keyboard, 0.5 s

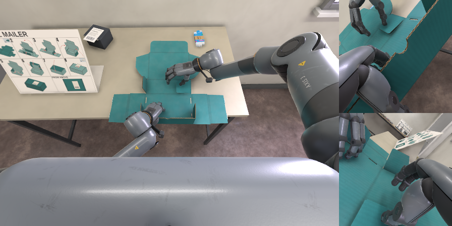R 30 634 472, -33 94 1, -94 -33 0, 54, tips 17 12 124, 27 83 125, 6 83 125, -16 83 121. L -60 668 277, 0 100 3, -36 3 -93, 96, tips 18 8 122, 29 -106 124, 6 -107 125, -18 -107 121. Base. Head 0 65. Camera 1485, 0 91 42, 100 0 0

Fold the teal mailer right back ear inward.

R> d22 r27 s12 thumb 0 -1 -1
